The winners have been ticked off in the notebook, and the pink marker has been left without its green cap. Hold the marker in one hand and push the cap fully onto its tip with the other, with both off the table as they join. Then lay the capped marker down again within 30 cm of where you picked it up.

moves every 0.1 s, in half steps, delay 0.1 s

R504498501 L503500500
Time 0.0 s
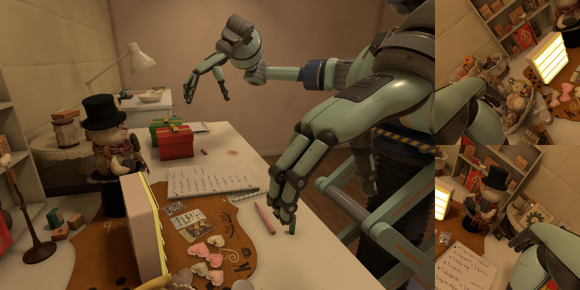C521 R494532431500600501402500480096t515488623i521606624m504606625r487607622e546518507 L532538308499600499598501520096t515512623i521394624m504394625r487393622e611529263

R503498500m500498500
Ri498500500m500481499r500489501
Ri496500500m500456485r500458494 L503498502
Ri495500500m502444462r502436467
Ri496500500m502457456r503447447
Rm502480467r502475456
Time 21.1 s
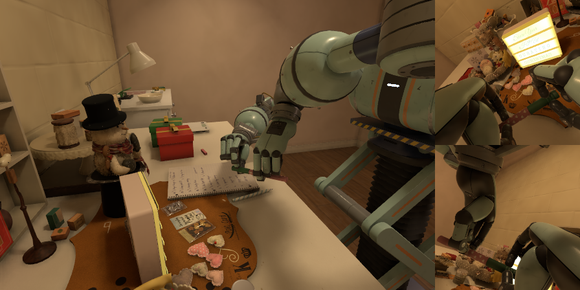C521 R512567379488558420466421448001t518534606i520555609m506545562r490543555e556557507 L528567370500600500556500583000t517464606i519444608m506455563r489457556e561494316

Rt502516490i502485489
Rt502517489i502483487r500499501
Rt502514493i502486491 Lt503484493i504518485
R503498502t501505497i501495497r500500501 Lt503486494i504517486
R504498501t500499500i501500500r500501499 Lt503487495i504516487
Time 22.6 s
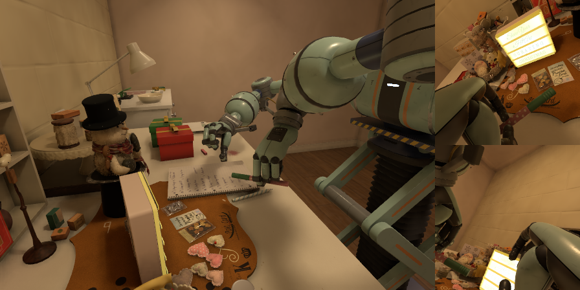C521 R500564397487558420466421448021t517521606i517571608m506544572r490540565e555537516 L528571369500600499564500577000t518465607i519445608m506455563r489457556e561495314

Re486500485 L502552494500536500500
L502552494500536500500
L502552494501536498500
L502550494501536498500
R504498498 L503546495500536500500e506526477
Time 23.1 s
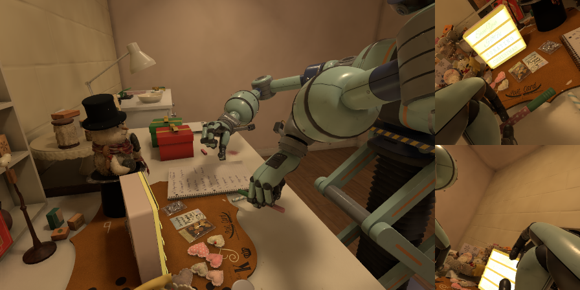C521 R500564397488558420466421448020t517522606i517571608m506543574r490540566e555535516 L528585368501600500585500552000t518465607i519445608m506455563r489457556e562502308

L504542498502536501500e508520479
L504534501502536501500
L504528498500534500500
L503518500500522500500
L503512500
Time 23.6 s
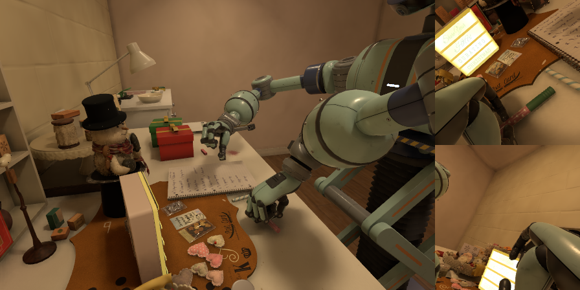C521 R500564397488558420466422448020t517522606i517571608m506543574r490540566e555535516 L528594367500600500597500526000t518465607i519445608m506455563r489457556e565506302

L502506501
hold
hold
Lt500489495i503513490
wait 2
R501500498
hold
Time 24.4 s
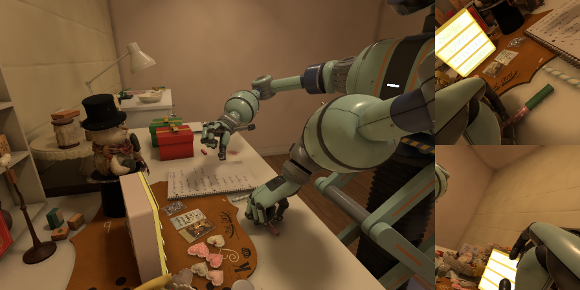C521 R500564397488558420466421448020t517522606i517571608m506543574r490540566e555535516 L528596367500600500598500522001t518465607i519445607m506455563r489457556e565508301

hold
hold
Lt500494498i501507496
Lt500500501i500501500
Lt500501500i500499500
hold
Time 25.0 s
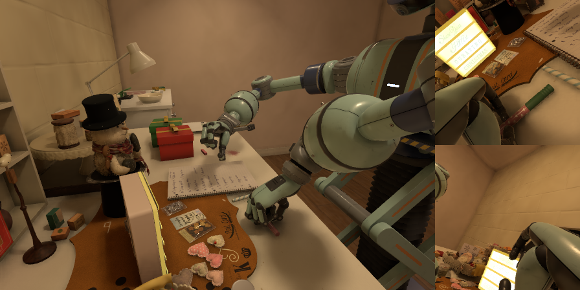C521 R500564397488558420466421448020t517522606i517571608m506543574r490540566e555535516 L528596367500600500598500522001t518466607i519445607m506455563r489457556e565508301

Lt500501500i500499500
Li500499500
Lt500506501i499494500m500500501
Lt499509500i499488500m500501505r500502505
Lt498510498i498486500m500500506r501503506
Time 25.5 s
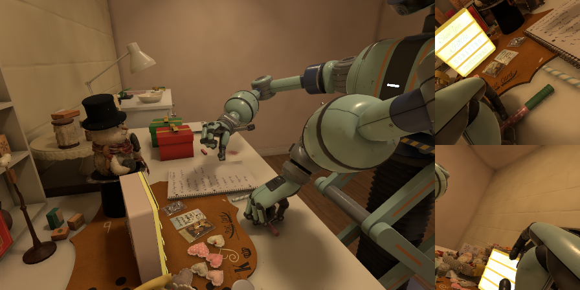C521 R500564397488558420466421448020t517522606i517571608m506543574r490540566e555535516 L528596367500600500598500522007t518469607i518440607m506455563r489457556e565508301

Lt498512499i499492500m500500506r501502507
Lt499507499m500500506r500501506
Lt500500501m500501505r500500504
Lt501495501i500500501m500501504
Lr500500501
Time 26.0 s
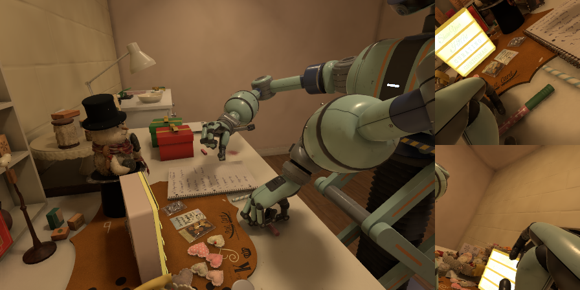C521 R500564397488558420466421448020t517522606i517571608m506543574r490540566e555535516 L528596367500600500598500522023t516481606i517430607m506456572r490460565e565508301

Lt500497500
Lt500498499i500502500
Lt500495498i501506498m500500497r500500498
Lt500493497i501508497r500500497
Lt500501500i500498500m500500501r500500501
R504498501 Li499495502m500500502
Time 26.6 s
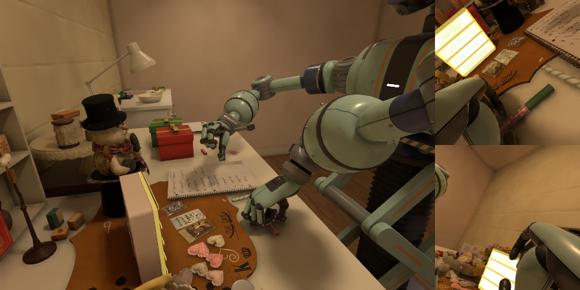C521 R500564397488558420466422448020t517522606i517571608m506543574r490540566e555535516 L528596367500600500598500522011t517472605i518435606m506456572r490460564e565508301

L503494500t500505502
L503486500m500500501
L504468498
L508442496e514464488
L515422489e524448480
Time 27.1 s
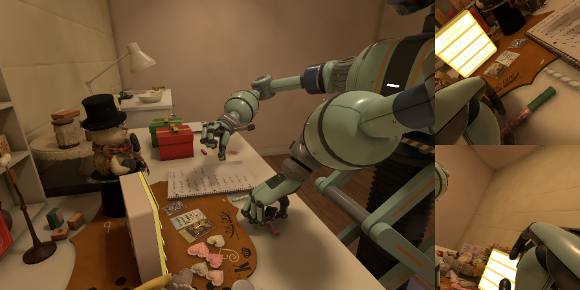C521 R500564397488558420466422448020t517522606i517571608m506543574r490540566e555535516 L528593367500600500598500522017t517476606i517430608m506456574r490460566e566506300

L525414478e536446469
L530422475e541456463
L526434477e537466468
L519454484e526478477
Le510496490
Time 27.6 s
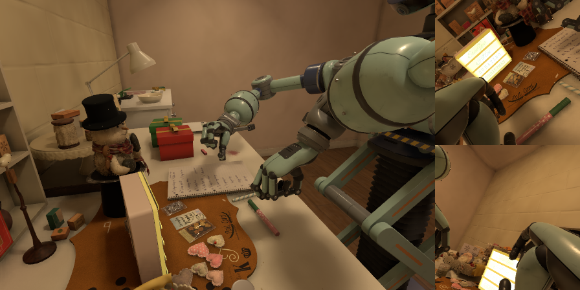C521 R500564397488558420466421448020t517522606i517571608m506543574r490540566e555535516 L533575362500600500598500522017t517476606i517430608m506456574r490460566e575492293

hold
L502500501
hold
hold
hold
